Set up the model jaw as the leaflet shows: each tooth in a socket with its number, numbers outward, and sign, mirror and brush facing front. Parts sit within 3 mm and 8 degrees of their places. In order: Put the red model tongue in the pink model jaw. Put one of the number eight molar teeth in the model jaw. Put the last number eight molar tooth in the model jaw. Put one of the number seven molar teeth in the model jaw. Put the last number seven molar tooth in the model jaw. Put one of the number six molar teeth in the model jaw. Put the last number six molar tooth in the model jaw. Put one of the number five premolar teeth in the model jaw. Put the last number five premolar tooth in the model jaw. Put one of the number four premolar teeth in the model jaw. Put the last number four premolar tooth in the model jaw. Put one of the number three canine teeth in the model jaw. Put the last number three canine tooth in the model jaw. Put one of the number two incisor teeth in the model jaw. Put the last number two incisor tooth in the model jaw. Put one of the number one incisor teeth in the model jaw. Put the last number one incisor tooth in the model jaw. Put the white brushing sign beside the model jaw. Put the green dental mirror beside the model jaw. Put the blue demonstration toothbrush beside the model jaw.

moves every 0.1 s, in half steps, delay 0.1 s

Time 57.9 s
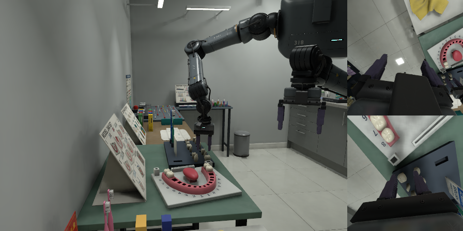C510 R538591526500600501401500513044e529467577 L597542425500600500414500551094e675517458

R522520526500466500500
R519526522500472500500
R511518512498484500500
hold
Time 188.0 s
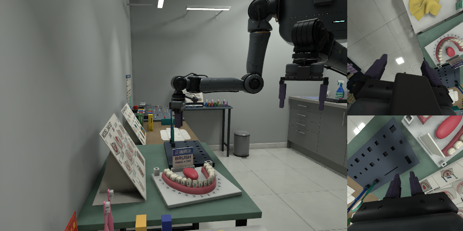C510 R505563539500600500464500407026e595510541 L597524425500600500414500551094e675499458

R491490558502536500500
R493490559502538500500
R491490559500538500500
R489488560500536500500
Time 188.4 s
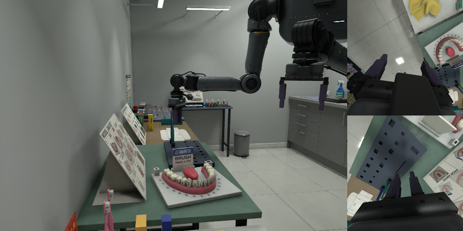C510 R503561552500600500439500421026e593510543 L597524425500600500414500551094e675499458

R491488559500536500500
R491490559500538500500
R491490559502538500500
R491490559502536500500 L500500500
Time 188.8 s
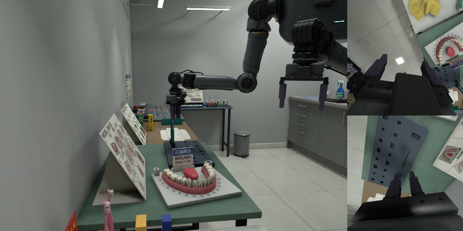C510 R501559565500600500418500442026e589509546 L597524425500600500414500551094e675499458

R491490559500536500500
R491490558500538500500
R491490558500538500500
R491494559502536500500
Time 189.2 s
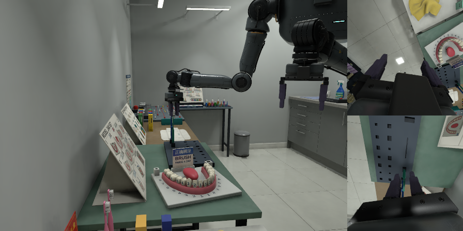C510 R499556578500600500405500468026e584508550 L597524425500600500414500551094e675500458

R492504553502530500500
R493512543500522500500
R497510523500512500500
hold
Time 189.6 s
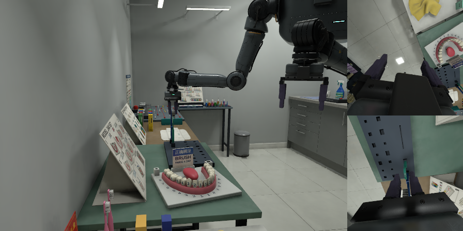C510 R498557589500600500401500488026e580507554 L597524425500600500414500551094e675500458

hold
hold
R500526498500500502500
R502550498
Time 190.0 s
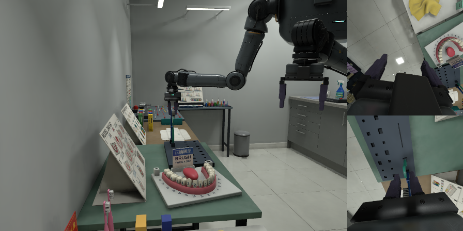C510 R497558590500600500401500489026e581507553 L597524425500600500414500551094e675500458

R503554497
R500548498
R498538498
R500524500500500500474
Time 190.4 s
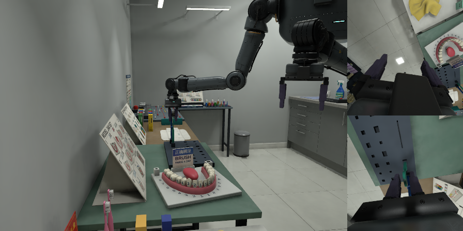C510 R498570589500600500401500489026e580507552 L597524425500600500414500551094e675500458

R500512502
hold
R500502500
hold
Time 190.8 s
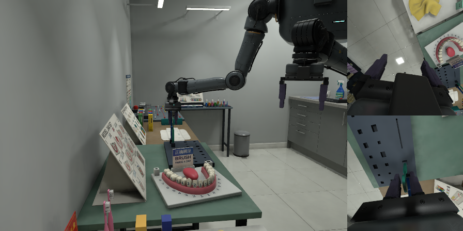C510 R498572589500600500401500489022e580507552 L597524425500600500414500551094e675500458

hold
hold
hold
hold
R500476500
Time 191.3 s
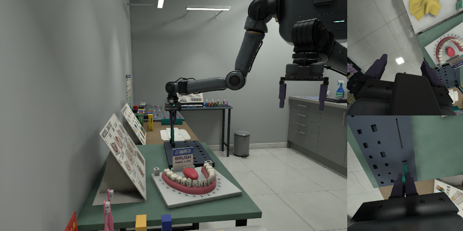C510 R498573589500600500401500489009e580507552 L597524425500600500414500551094e675500458

R500450500
R500434500
R499430496500502500500
R495442479500508500500
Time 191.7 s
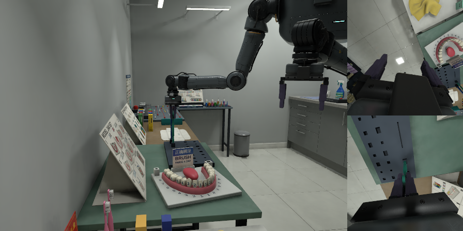C510 R498559589499600500401499489009e581507553 L597524425500600500414500551094e675500458

R493460459500516500500
R489480435500526498500
R486494419500532498500
R484500411500536500500
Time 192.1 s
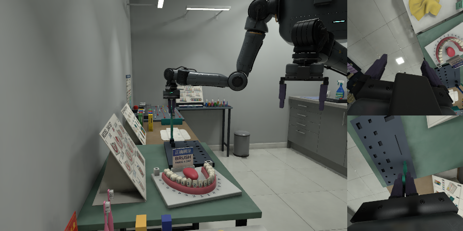C510 R495553575500600501400500508009e582507553 L597524425500600500414500551094e675500458

R484502411500536500500
R484502413500536500500
R482502412500536500500
R484502411498536500500e488498476
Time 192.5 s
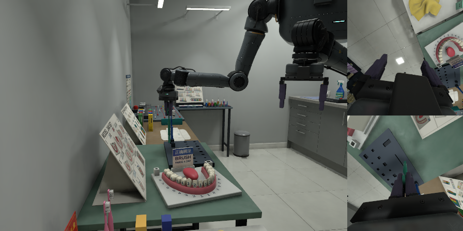C510 R492554555500600501407500536009e580507550 L597524425500600500414500551094e675500458

R484502411498536500500
R484502411500536500500
R482502412500536502500
R484502411500536502500
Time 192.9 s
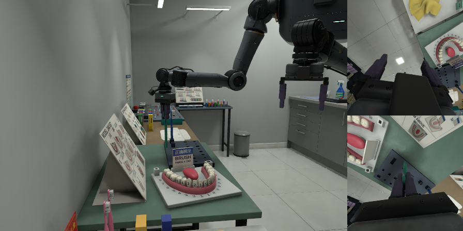C510 R488555536500600501420499560009e575506545 L597524425500600500414500551094e675499458

R486502411498536500500
R484502413498536500500
R484502413500536500500
R484502413500534500500
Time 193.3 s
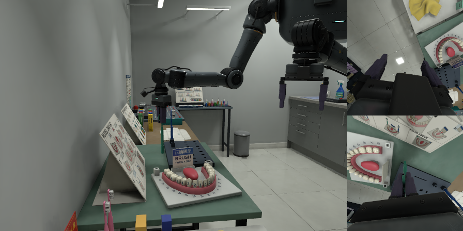C510 R484555516500600501441499580009e568503537 L597524425500600500414500551094e675499458

R484502411500534500500
R484506413500536500500
R484510422500532500500
R489522445500522500500
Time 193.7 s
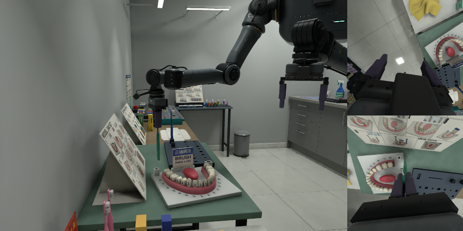C510 R481557497501600501464499593009e561496523 L597524425500600500414500551094e675499458

R495532470498512500500
R499524488
hold
hold
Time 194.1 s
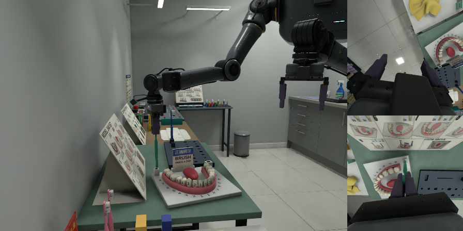C510 R480561493501600500469500595009e560494518 L597524425500600500414500551094e675499458

hold
R500504500
R500508500
R500512500
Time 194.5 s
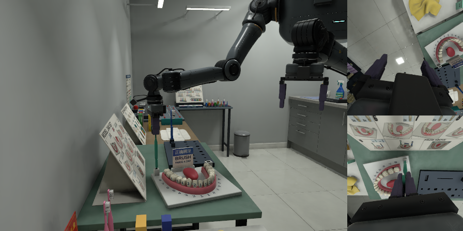C510 R480562493501600500469500595009e560494517 L597524425500600500414500551094e675499458

R500514500
hold
R500502500
hold
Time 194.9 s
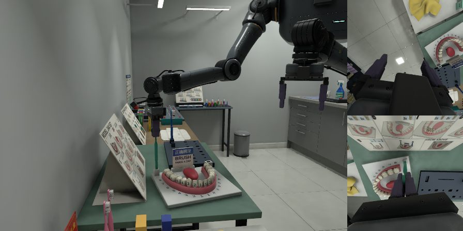C510 R480564493501600500469500595009e560494516 L597524425500600500414500551094e675499458

R500500500
R500502500
R500514500
R500526500
R500528500e500500498
R500522500
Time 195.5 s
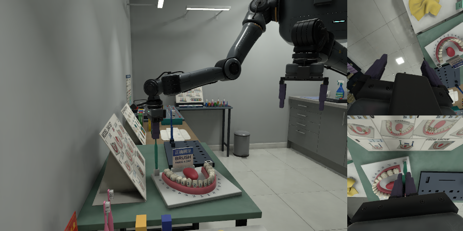C510 R480568493501600500469500595009e560493515 L597524425500600500414500551094e675500458

R500512502
hold
hold
R500502500500500500515
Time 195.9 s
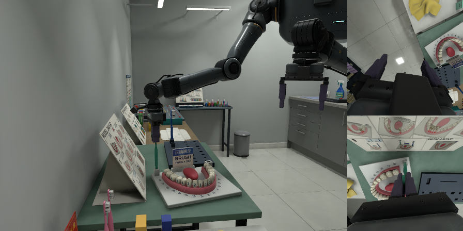C510 R480570493501600500469500595009e560493515 L597524425500600500414500551094e675500458

hold
hold
hold
hold
hold
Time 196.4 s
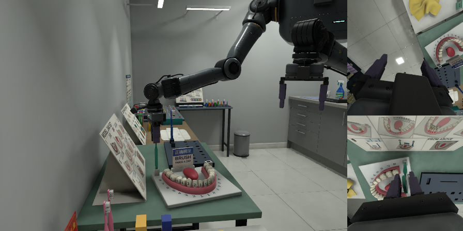C510 R480570493501600500469500595024e560493515 L597524425500600500414500551094e675500458

hold
hold
hold
hold
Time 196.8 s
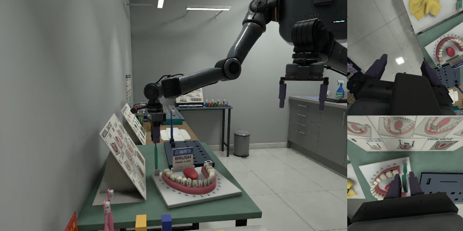C510 R480570493501600500469500595024e560493515 L597524425500600500414500551094e675500458

hold
hold
hold
hold
R500470500
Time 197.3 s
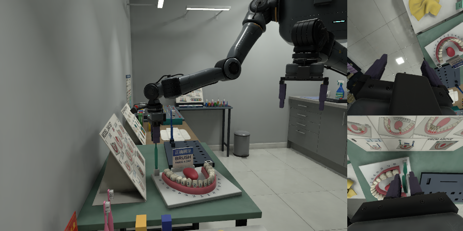C510 R480570493501600500469500595024e560493515 L597524425500600500414500551094e675500458

R498438500
R498420502
R499414506502498500500
R504430528502490500500
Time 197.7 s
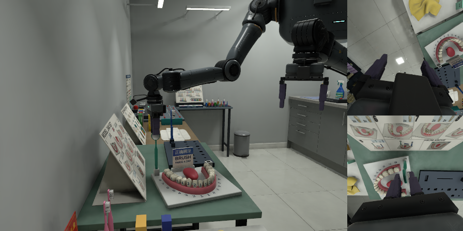C510 R480556493500600500468500595024e559495521 L597524425500600500414500551094e675500458

R509450555500482500522
R514472581500474498500
R516488597500466498500
R515496603500464498500
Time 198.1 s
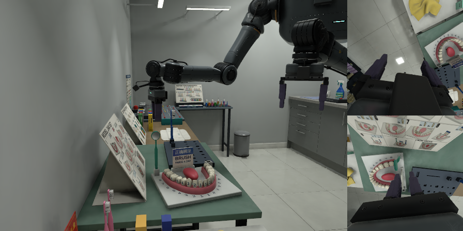C510 R482547507500600501454499589024e562500537 L597524425500600500414500551094e675500458

R516500605500466500500
R515502603500466500500
R517504603502464500500
R515502603502466500500
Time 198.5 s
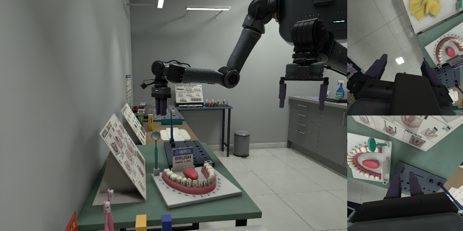C510 R486547530500600500431500573035e570504548 L597524425500600500414500551094e675500458

R513500604500466500500e532510523
R515500603500466500500e531510518
R517502603500466500500
R515502603500466500500
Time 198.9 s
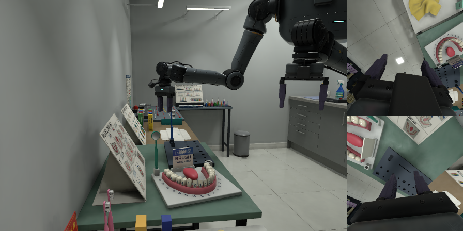C510 R489547553500600500414500551046e577506553 L597524425500600500414500550094e675500458

R513500604502466500500
R515502603502464500500
R515502601500464500500
R515502601500466500500
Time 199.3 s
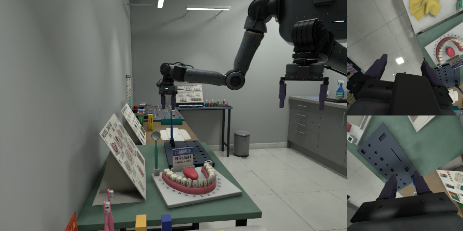C510 R493547577500600500403500526046e578506556 L597524425500600500414500551094e675500458

R513500604502466500500
R515502603502466500500
R514504597500468502500
R511514575500476502500
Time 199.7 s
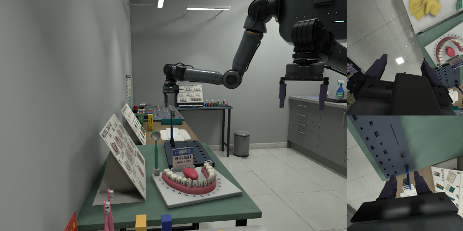C510 R496548600500600500400500500046e576504560 L597524425500600500414500551094e675500458

R508522552502484500500
R504516526502492500500
hold
R500500500500500500500
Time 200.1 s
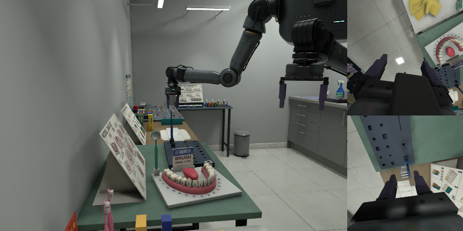C510 R498551609499600500401499489046e574503562 L597524425500600500414500551094e675500458

hold
R500504500
R498524498
R498548498
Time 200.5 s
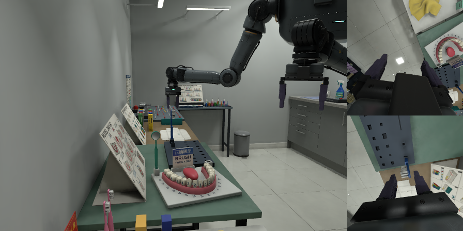C510 R497553609499600500401499489046e574503562 L597524425500600500414500551094e675500458

R500556498
R500552498502500500500
R500540500
R500526500500500500460
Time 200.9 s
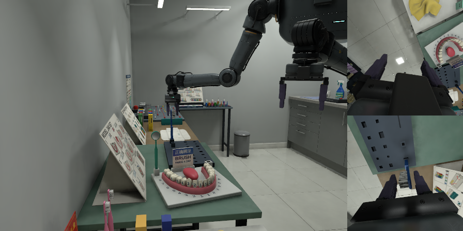C510 R497565609500600501401500489046e574503561 L597524425500600500414500551094e675500458

R498512500500500500460
R498504500500498500460
R500502500
R502502500500500500500
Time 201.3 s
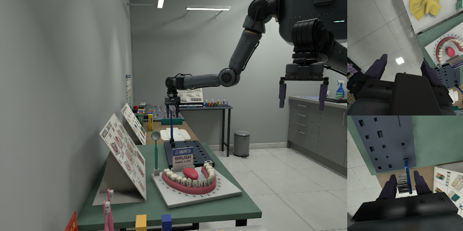C510 R497566609500600500401500488038e573503561 L597524425500600500414500551094e675500458

R502500500500500500462
hold
hold
hold
R500474500
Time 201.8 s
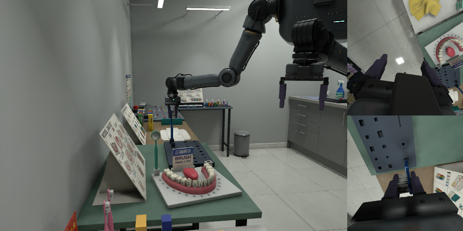C510 R497566609500600500401500488030e573503560 L597524425500600500414500551094e675500458

R500448500
R498432500
R501426496500502498500
R508440482500508500500
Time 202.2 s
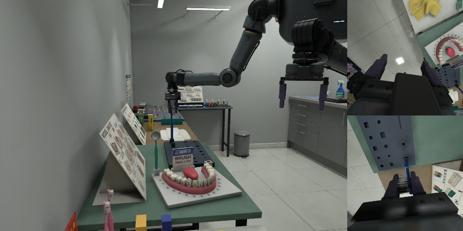C510 R497555609500600501401500488030e575503562 L597524425500600500414500551094e675500458

R518462461500516500500
R530482436500526498500
R537494418500534498500
R541500409498536500500
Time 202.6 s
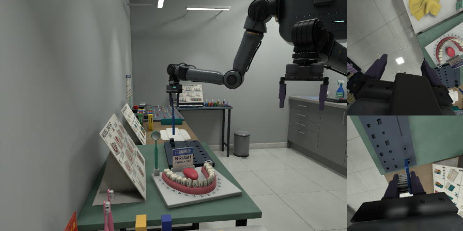C510 R502547598500600501400500504030e584507559 L597524425500600500414500551094e675500458

R543502408498536500500e562516476
R543504410500536498500e560512482
R541504411500536498500e558508493
R541504409498536500500
